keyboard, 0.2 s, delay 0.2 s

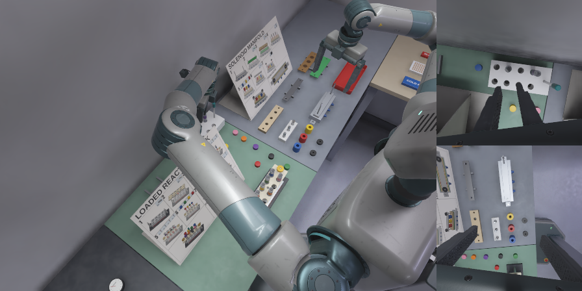R 407 772 774, 0 100 0, 66 0 -76, 128. L -81 911 714, -14 99 4, 31 0 95, 30. Base. Camera 1095, -1 85 53, 100 1 0

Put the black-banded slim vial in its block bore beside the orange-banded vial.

L> a1 f8 w1
